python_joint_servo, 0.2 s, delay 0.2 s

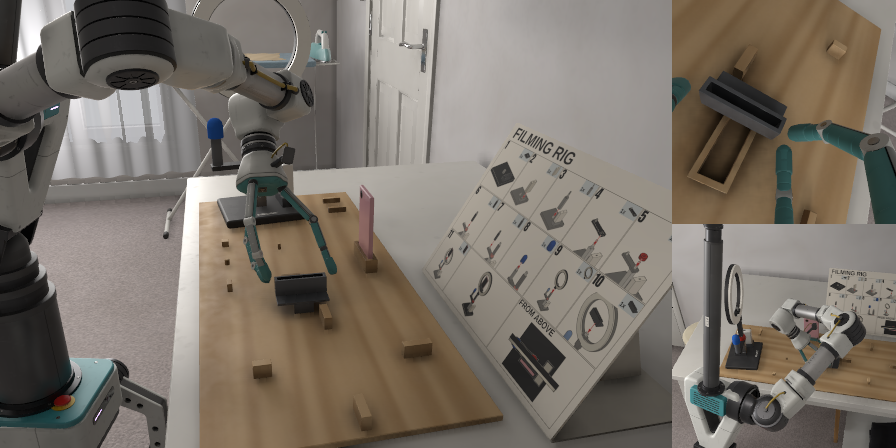R joints 134 24 -120 104 -92 104 57, 576 -212 57, 15 -65 -74, -97 -23 1, 68, tips 0 -98 199, 10 5 200, -10 6 199. Torso joints 141. Base. Camera 707 -1001 476, -3 92 -39, 100 4 0
arm.servo_j([2.338, 0.420, -2.096, 1.808, -1.607, 1.810, 1.001])
arm.gripper.move(0.068)
arm.move_thumb(0.000, -0.098, 0.199)
arm.move_index(0.010, 0.005, 0.200)
arm.move_middle(-0.010, 0.006, 0.199)
torso.move(0.141)
base.move(0.000, 0.000, 0.000)

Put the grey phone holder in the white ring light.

arm.servo_j([2.319, 0.434, -2.113, 1.796, -1.639, 1.789, 0.987])
arm.move_thumb(0.000, -0.099, 0.198)
arm.move_index(0.010, 0.005, 0.199)
